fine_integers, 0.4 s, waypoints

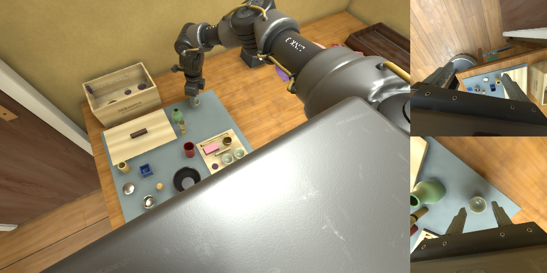R 613 -270 65, -1 0 -100, 72 -69 -1, 57. L 411 371 318, 0 0 -100, 84 -54 0, 110. Base. Head -30 62. Camera 106 -32 739, 41 -23 -88, -50 -87 0
61253,-26975,6471,-28850,-12328,77,5736,41119,37096,31781,27576,15048,-13,11000,0,0,0,-5219,10825

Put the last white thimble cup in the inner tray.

61145,-26775,3908,-28864,-12338,73,5736,41114,37123,31770,27574,15049,-16,11000,1,-1,0,-5215,10824
